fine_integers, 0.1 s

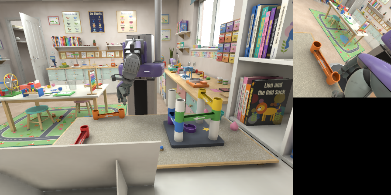R 496 36 142, 4 1 -100, -76 -65 -4, 39, tips 15 20 122, 24 74 123, 6 74 123, -9 31 78, -18 32 70. Base. Camera 1247 318 415, -94 -18 -30, -18 98 -2
49571,3595,14154,-28306,13021,-470,3919,1533,2019,12179,2405,7430,12328,632,7446,12300,-907,3121,7808,-1803,3223,6951,0,0,0

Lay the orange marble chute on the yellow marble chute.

48926,139,13463,-27252,15260,-552,3892,1526,2038,12178,2360,7396,12326,556,7452,12298,-913,3096,7727,-1759,3205,6972,-10,16,0
